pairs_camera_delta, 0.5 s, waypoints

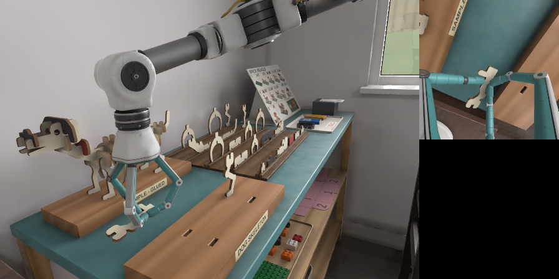R -124 172 549, 5 96 28, 84 11 -53, 7, tips 0 -17 166, 7 4 166, -4 4 167. Base. Camera 342, -5 -96 -29

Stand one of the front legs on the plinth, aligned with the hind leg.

position x=+48 y=-54 z=+4 rotation rx=-1.5 ry=-31.5 rz=-9.3 grip=-7 thumb thumb_x=+0 thumb_y=+2 thumb_z=-1 index index_x=-2 index_y=-2 index_z=-1 middle middle_x=+2 middle_y=-3 middle_z=-2 | base forward=+0 left=+0 turn_left=+0.0
